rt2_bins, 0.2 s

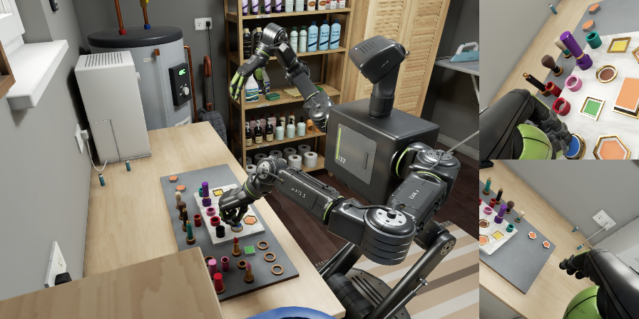R 286 -381 295, 0 -1 -100, 100 0 0, 96, tips 15 -12 123, 21 106 124, 4 106 125, -13 107 122, -28 104 102. L 517 -19 56, 3 -1 -100, -76 65 -3, 0, tips 14 -41 124, 23 -48 124, 6 -49 124, -10 -40 62, -21 -39 56. Camera 786 659 674, -34 -80 -49, -91 41 -3

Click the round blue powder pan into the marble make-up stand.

0 129 128 128 128 128 128 0 128 128 128 128 128 128 128 128 128 128 128 128 128 128 128 129 128 139 128 128 128 255 127 141 133 129 117 132 128 118 131 128 128 130 127 128 131
